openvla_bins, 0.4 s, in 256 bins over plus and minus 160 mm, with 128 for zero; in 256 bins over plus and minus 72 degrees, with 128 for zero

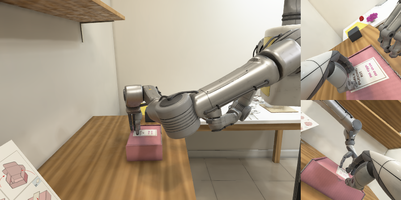R 80 124 1034, -67 71 21, -74 -65 -15, 16, tips 16 34 134, 25 66 135, 7 67 135, -11 67 131. L -63 146 1046, 4 97 25, 14 25 -96, 34, tips 14 -25 134, 25 -76 135, 7 -75 135, -11 -75 131. Base. Camera 489, -5 -97 -25

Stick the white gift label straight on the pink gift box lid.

129 115 147 128 128 128 56 127 124 128 128 132 128 128 132 128 128 132 128 143 117 124 128 130 122 100 127 128 128 128 127 128 128 126 128 128 125 128 128 128 128
